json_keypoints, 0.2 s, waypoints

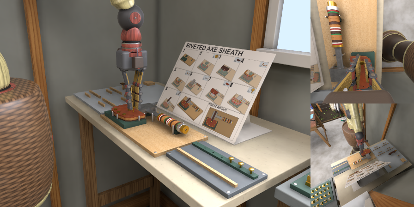R 456 -111 76, 0 -1 -100, -100 6 0, 10. Base. Camera -28 -859 371, 58 75 -32, 79 -61 0
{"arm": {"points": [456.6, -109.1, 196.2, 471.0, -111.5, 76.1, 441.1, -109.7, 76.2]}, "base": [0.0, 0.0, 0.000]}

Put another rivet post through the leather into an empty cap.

{"arm": {"points": [456.7, -107.9, 191.2, 470.3, -109.0, 71.1, 442.3, -107.3, 71.2]}, "base": [0.0, 0.1, 0.000]}
